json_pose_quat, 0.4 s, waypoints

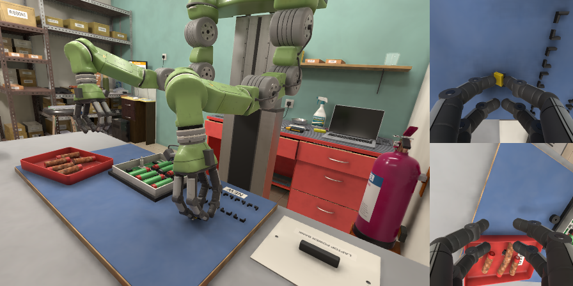R 516 -281 110, 0 23 -97, -40 89 21, 32, tips 19 -24 146, 18 24 147, -18 24 146, -18 -24 146. L 552 239 38, 1 26 -97, -100 4 0, 9, tips 18 10 147, 18 -15 146, -18 -9 146, -18 8 147. Base. Camera 878 488 314, -78 -55 -28, -59 80 9
{"right": {"position": [0.516, -0.281, 0.110], "rotation": [0.023, -0.206, 0.972, 0.112], "gripper": 0.032, "thumb": [0.019, -0.024, 0.146], "index": [0.018, 0.024, 0.147], "middle": [-0.018, 0.024, 0.146], "ring": [-0.018, -0.024, 0.146]}, "left": {"position": [0.552, 0.239, 0.038], "rotation": [0.095, -0.687, 0.715, 0.090], "gripper": 0.009, "thumb": [0.018, 0.010, 0.147], "index": [0.018, -0.015, 0.146], "middle": [-0.018, -0.009, 0.146], "ring": [-0.018, 0.008, 0.147]}, "base": [0.000, 0.000, 0.000]}

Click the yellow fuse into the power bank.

{"right": {"position": [0.517, -0.281, 0.110]}, "left": {"position": [0.552, 0.239, 0.037], "rotation": [0.095, -0.687, 0.715, 0.089], "gripper": 0.000, "thumb": [0.018, 0.004, 0.144], "index": [0.018, -0.007, 0.143], "middle": [-0.018, 0.000, 0.143], "ring": [-0.018, -0.001, 0.143]}, "base": [0.000, 0.000, 0.001]}
